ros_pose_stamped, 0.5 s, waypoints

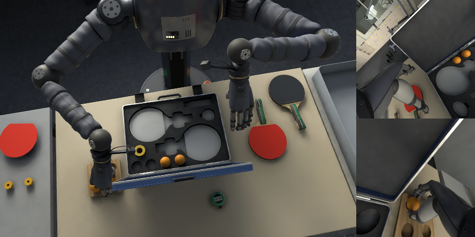R 612 -312 38, 0 0 -100, 97 -23 0, 35, tips 15 21 124, 24 71 125, 6 71 125, -10 40 64, -21 39 58. L 460 139 233, 0 0 -100, -100 0 0, 96, tips 15 12 123, 21 -106 124, 4 -106 125, -13 -107 122, -28 -104 102. Base. Camera 842 -66 1138, -39 2 -92, 11 99 -2
right_pose: {position: {x: 0.6120, y: -0.3116, z: 0.0378}, orientation: {x: -0.784, y: -0.620, z: 0.001, w: 0.002}}
right_gripper: {position: 0.0345}
right_thumb: {thumb_x: 0.0151, thumb_y: 0.0214, thumb_z: 0.1242}
right_index: {index_x: 0.0235, index_y: 0.0710, index_z: 0.1253}
right_middle: {middle_x: 0.0064, middle_y: 0.0709, middle_z: 0.1253}
right_ring: {ring_x: -0.0096, ring_y: 0.0403, ring_z: 0.0635}
right_little: {little_x: -0.0209, little_y: 0.0392, little_z: 0.0576}
left_pose: {position: {x: 0.4598, y: 0.1389, z: 0.2333}, orientation: {x: 0.707, y: -0.707, z: 0.000, w: 0.000}}
left_gripper: {position: 0.0960}
left_thumb: {thumb_x: 0.0151, thumb_y: 0.0120, thumb_z: 0.1231}
left_index: {index_x: 0.0211, index_y: -0.1057, index_z: 0.1242}
left_middle: {middle_x: 0.0040, middle_y: -0.1062, middle_z: 0.1253}
left_ring: {ring_x: -0.0125, ring_y: -0.1069, ring_z: 0.1216}
left_little: {little_x: -0.0281, little_y: -0.1044, little_z: 0.1022}
base: {forward: 0.0000, left: 0.0000, turn_left: 0.000}

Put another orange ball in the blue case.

right_pose: {position: {x: 0.5569, y: -0.2652, z: 0.0978}, orientation: {x: -0.768, y: -0.638, z: 0.019, w: -0.043}}
right_gripper: {position: 0.0184}
right_thumb: {thumb_x: 0.0159, thumb_y: 0.0267, thumb_z: 0.1242}
right_index: {index_x: 0.0231, index_y: 0.0682, index_z: 0.1246}
right_middle: {middle_x: 0.0064, middle_y: 0.0688, middle_z: 0.1253}
right_ring: {ring_x: -0.0096, ring_y: 0.0402, ring_z: 0.0618}
right_little: {little_x: -0.0208, little_y: 0.0402, little_z: 0.0553}
left_pose: {position: {x: 0.4595, y: 0.1391, z: 0.2335}, orientation: {x: 0.707, y: -0.707, z: 0.000, w: 0.000}}
